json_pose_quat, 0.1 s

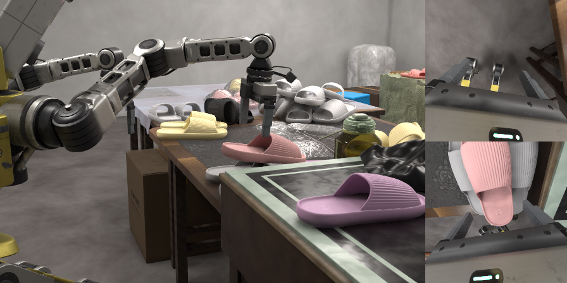R 405 -503 870, 0 10 -99, -63 -77 -8, 110. L 400 -51 823, 0 0 -100, 0 -100 0, 110. Camera -808 -991 1153, 87 44 -24, 45 -89 -1
{"right": {"position": [0.405, -0.503, 0.870], "rotation": [0.048, -0.942, 0.333, 0.014], "gripper": 0.110}, "left": {"position": [0.400, -0.051, 0.823], "rotation": [0.000, -1.000, 0.000, 0.000], "gripper": 0.110}}

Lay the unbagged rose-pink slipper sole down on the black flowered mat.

{"right": {"position": [0.402, -0.503, 0.865], "rotation": [0.065, -0.939, 0.336, 0.007]}}
